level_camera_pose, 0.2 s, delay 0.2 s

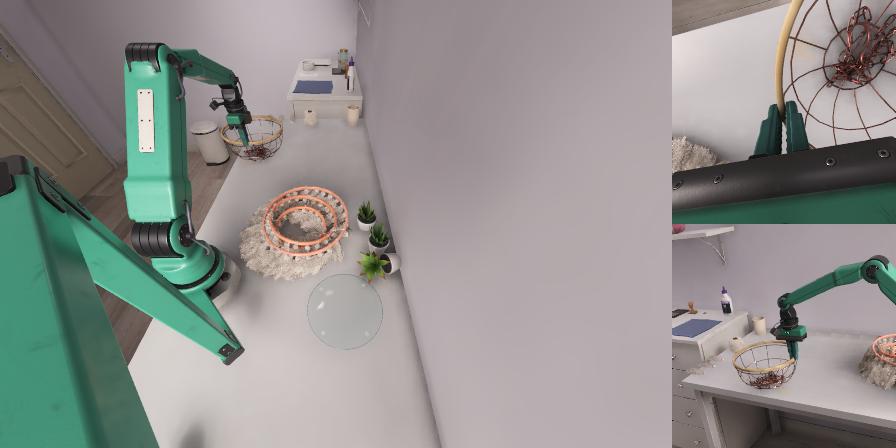R -366 450 860, 0 100 0, -2 0 100, 7. Camera 585, 0 74 67, 100 0 0
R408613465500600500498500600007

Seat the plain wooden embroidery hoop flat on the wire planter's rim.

R408614465500600500498500600000
